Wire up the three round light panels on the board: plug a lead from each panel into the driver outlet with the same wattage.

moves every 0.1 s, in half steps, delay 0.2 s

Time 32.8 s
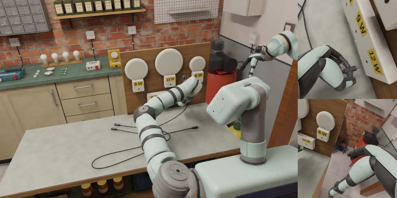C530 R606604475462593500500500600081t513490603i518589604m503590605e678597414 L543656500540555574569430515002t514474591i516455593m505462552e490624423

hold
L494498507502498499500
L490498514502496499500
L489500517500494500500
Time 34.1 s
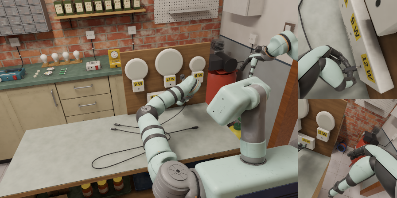C530 R606604475462593500500500600081t513490603i518589604m503590605e678598414 L541656505536555575568429518002t514474591i516455593m505462552e493624424

L497498503
L496498506
L496496506
L496496508t503490496i502511492
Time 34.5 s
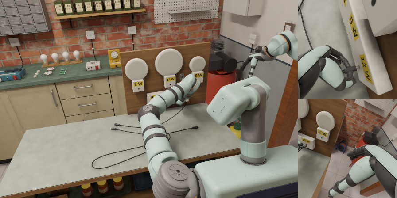C530 R606604475462593500500500600081t513490603i518589604m503590605e678597414 L541656506536556574568430520002t514474591i516455592m505462552e494624424

L495498510t503489495i502513491
L495498510t503487494i503514489
L495498510t504485493i504516488
L496498512t504483492i504517487
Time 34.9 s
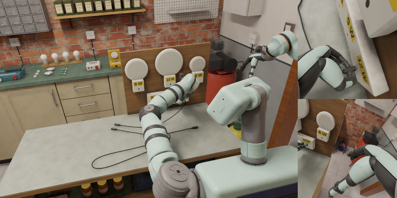C530 R606604474462593500500500600081t513490603i518589604m503590605e678597414 L541656508536556574568430520002t514474590i516455592m505462552e495624424

L495498510t504482491i505518485
L496498508
hold
hold
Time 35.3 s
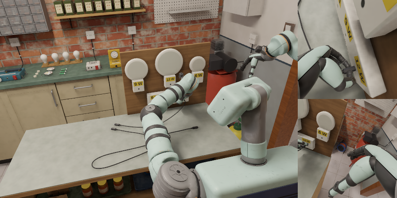C530 R606604474462593500500500600081t513490603i518589604m503590605e678598414 L541656509536556574568430520002t514473590i516455592m505462552e496625425

hold
L496498501
L499498496
L498498494
hold
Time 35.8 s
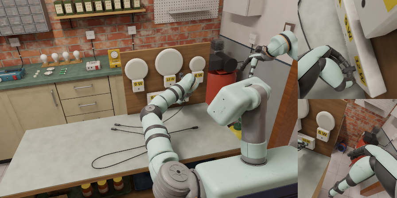C530 R606604475462593500500500600081t513490603i518589604m503590605e678597414 L541656509536556574568430520002t514474590i516455592m505462552e496624425

hold
Lt503486494i504514490
Lt501495498i501505497
Lt500501500i500499500
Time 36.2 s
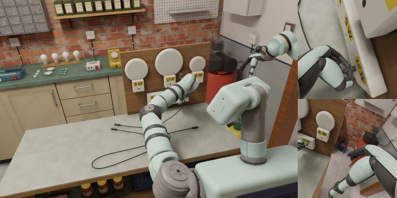C530 R606604475462593500500500600081t513490603i518589604m503590605e678597414 L541656508536556574568430520003t514474591i516455592m505462552e495624425

Lt500502500
Lt500502500i500498500
Lt500503500i500498500
Lt500506500i499493499m500500502
Lt499508500i498489499m500501505
Lt500504500i499491499
Lt500499500m500500505
